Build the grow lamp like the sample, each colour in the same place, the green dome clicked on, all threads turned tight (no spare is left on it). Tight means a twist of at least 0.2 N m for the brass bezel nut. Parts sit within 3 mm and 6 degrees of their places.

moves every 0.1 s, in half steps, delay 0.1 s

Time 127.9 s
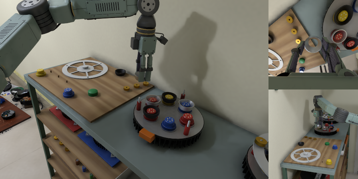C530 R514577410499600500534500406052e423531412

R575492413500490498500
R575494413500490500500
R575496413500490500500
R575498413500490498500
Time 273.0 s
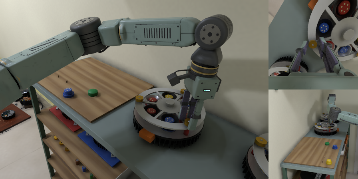C530 R546584356499600500491500600035e467540397

hold
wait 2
R498480500500496500515
R491462506500492500500
R469460524500484500500
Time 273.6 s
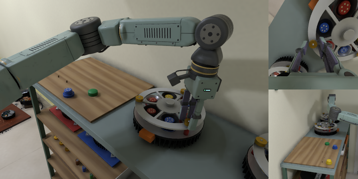C530 R546582355499600500490500599036e467540397

R443472543500478500500
R426484558500474500500
R418490562500474500500
R415498564500474500500
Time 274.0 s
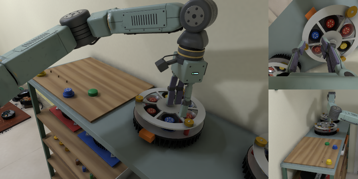C530 R535576363500600500475500597050e457536402

R415502563500474502500
R417506562500474502500
R415506564499472502500
R417508562499474502500e395486516
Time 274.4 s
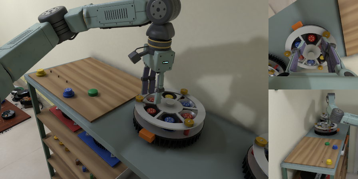C530 R517576376500600500457500590050e436537411

R415510563500474502500e388470505
R417512562500474500500e393482500
R418514562500474500500
R417516564500474502500
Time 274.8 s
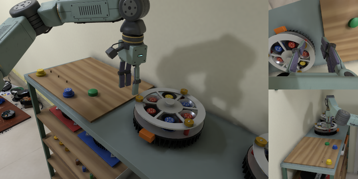C530 R499578389500600500440500580050e414534413

R417516562500474502500
R415520564500474502500
R418522562500474500500
R420528559500474500500
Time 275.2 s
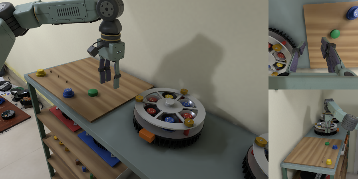C530 R481582403500600500426500567050e393538411

R425532556500474502500
R441534544500474502500
R458532531500476502500
R481520515500486502500
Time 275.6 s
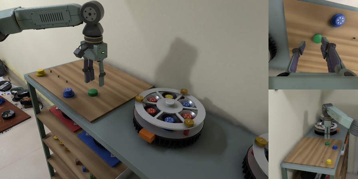C530 R466588414500600500414500552050e377543407

R495508505
hold
R500500500500500500500
R500502500
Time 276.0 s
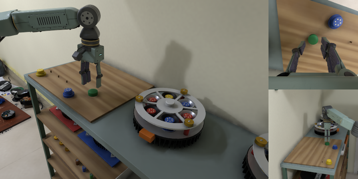C530 R463591416499600500411500546050e375544406

R502516500
R501530498
R501540498
R500540500
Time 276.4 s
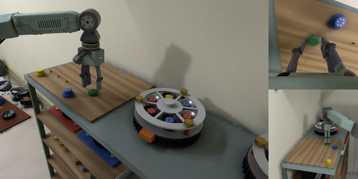C530 R464596416499600500411500546050e375547407

R500532500
R500520500
hold
hold
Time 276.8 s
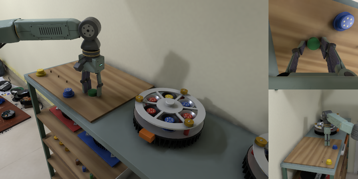C530 R464601416500600500411500546050e375549407

hold
R500500500500500500481
hold
hold
hold
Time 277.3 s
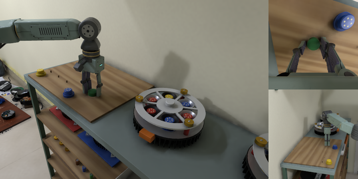C530 R464601416500600500411500546043e375549407

hold
hold
hold
hold
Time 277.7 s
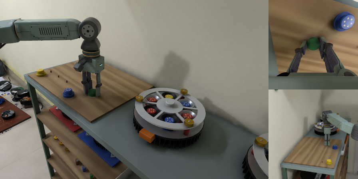C530 R464601416500600500411500546038e375549407

R500500500500500500490
hold
hold
hold
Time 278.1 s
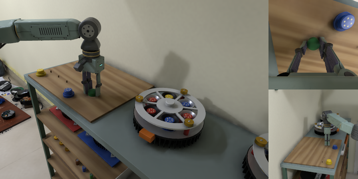C530 R464601416500600500411500546038e375549407

hold
R502472500
R507444496
R530426486
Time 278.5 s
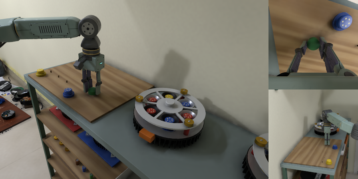C530 R464597416500600500411500546038e375548407

R553426474
R574436465
R585448460
R592462456
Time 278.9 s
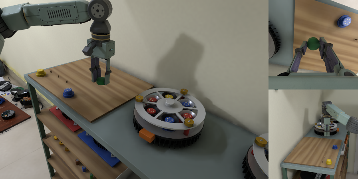C530 R476583410499600500411499546038e385539409

R596468455
R596476455
R596480455e595472499
R596484453
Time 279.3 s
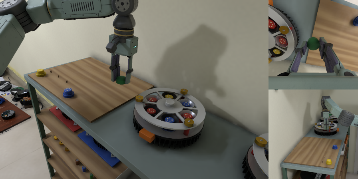C530 R496576401499600500411499546038e406532412

R596486453
R598490453
R598494455
R598498455
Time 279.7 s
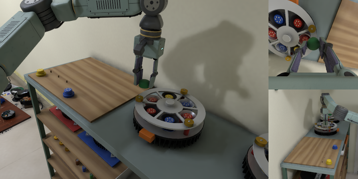C530 R517574391499600499411499546038e427528410

R594502456
R576510465
R555516474
R528512487
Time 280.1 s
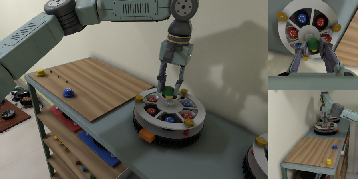C530 R535575383499600500411499546038e447528404

R509504496
hold
hold
R497508495
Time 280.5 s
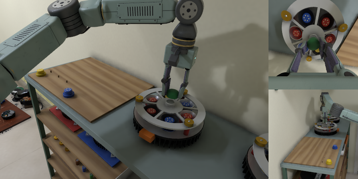C530 R537576382500600500411500546038e451529403

R493516487
R493520489
R495518495
R498516499
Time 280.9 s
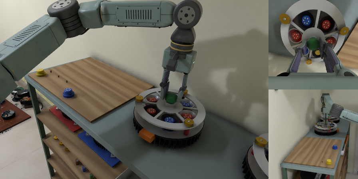C530 R536579380500600500411500546038e450530404

R500514498
R500516500
R500516500
hold
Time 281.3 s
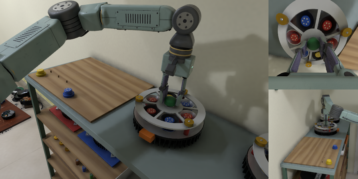C530 R536582380500600500411500546038e450531404

R500502500
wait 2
R500508500
R500516500
R500522500
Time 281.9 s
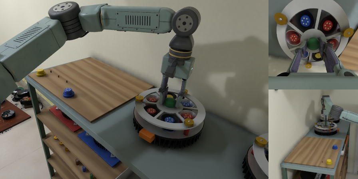C530 R536583380500600500411500546038e450532405

R500528500
R500530502
R500534502
hold
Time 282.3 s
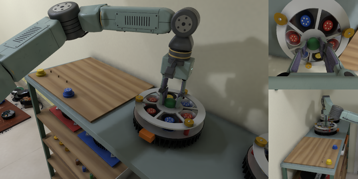C530 R536583379500600500411500546038e450532405

hold
hold
R500518500
R500508500
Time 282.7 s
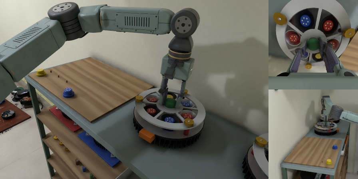C530 R536584379500600500411500546037e450533405

R500502500
R500498500
R500496500
hold
hold
R500500500500500500500
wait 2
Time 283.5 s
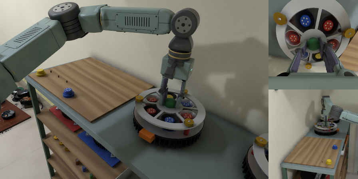C530 R536584379500600500411500546037e449533405

hold
R500500500500500500511
hold
hold
hold
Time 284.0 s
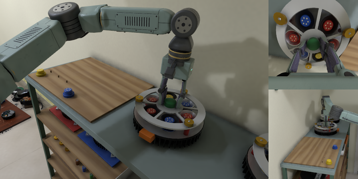C530 R536584380500600500411500546047e449532405

hold
hold
R500470500
R498440507500500502500
R490422527
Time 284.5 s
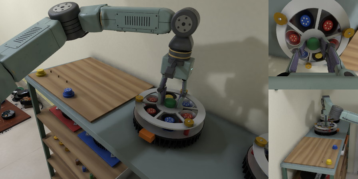C530 R536580380500600500411500546049e449530404

R484424551
R478436576
R473456591
R471474598
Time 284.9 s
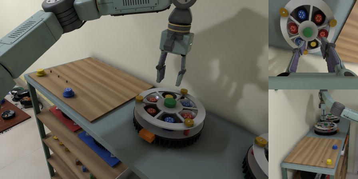C530 R533566389500600500411500546049e446526404

R469486598
R475500582
R482510558
R491510531
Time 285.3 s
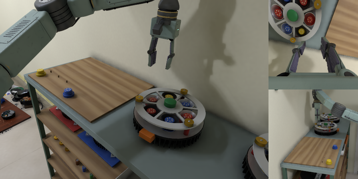C530 R527563409500600500411500546049e440526406

hold
R500500500
hold
hold
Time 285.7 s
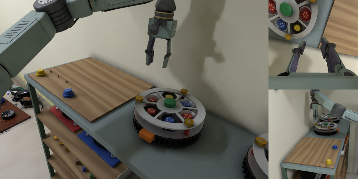C530 R525564413500600500411500546049e439527407

hold
hold
hold
hold
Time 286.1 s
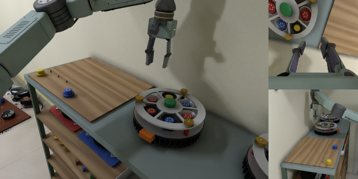C530 R525564413499600500411500546049e439527407

hold
hold
hold
hold
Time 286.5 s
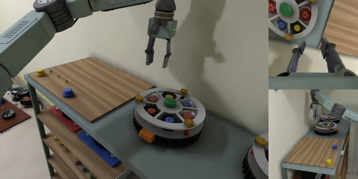C530 R525564413499600500411499546049e439527407

done
